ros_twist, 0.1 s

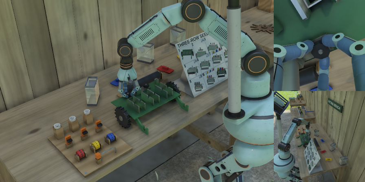R 371 431 91, -1 0 -100, 84 54 -1, 24, tips 0 -19 145, 22 1 145, -11 17 144. Base. Camera -803 1301 1054, 66 -52 -55, -64 -77 -4

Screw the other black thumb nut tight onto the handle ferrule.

twist: {linear: {x: 0.000, y: 0.000, z: 0.000}, angular: {x: -0.01, y: -0.04, z: -0.83}}
gripper: {position: 0.009}
thumb: {thumb_x: 0.000, thumb_y: 0.016, thumb_z: -0.011}
index: {index_x: -0.021, index_y: 0.008, index_z: -0.019}
middle: {middle_x: 0.004, middle_y: -0.028, middle_z: -0.015}
cmd_vel: {linear: {x: 0.000, y: 0.000}, angular: {z: 0.00}}
